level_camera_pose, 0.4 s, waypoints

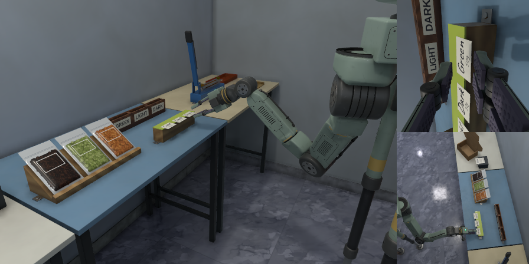R -6 401 1153, -74 52 43, 44 86 -27, 24. Base. Camera 484, 0 40 92, 100 0 0
R499600538426552543544586473024 B500500500

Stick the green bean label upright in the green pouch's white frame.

R495604540425550544543587475024
